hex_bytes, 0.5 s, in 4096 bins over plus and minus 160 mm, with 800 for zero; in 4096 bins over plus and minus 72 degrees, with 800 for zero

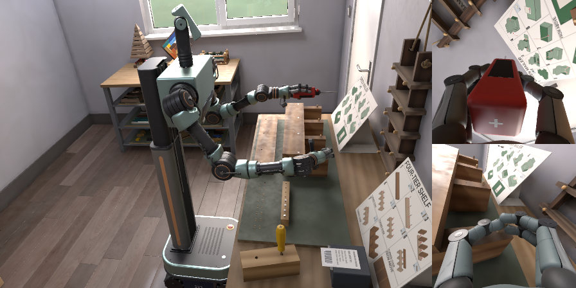R 403 847 1285, 59 27 76, 80 -36 -49, 0, tips 0 -8 130, 12 2 128, -12 7 131. L 404 698 1623, 98 -1 -22, 15 76 64, 35, tips 0 25 144, 12 -28 147, -12 -27 147. Base. Camera 1784, -5 51 86, 100 10 0

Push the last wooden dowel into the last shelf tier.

800800800800800800FFF8007BD82380081280880087383D800800800800800800D73800800800800800800800800800800800800
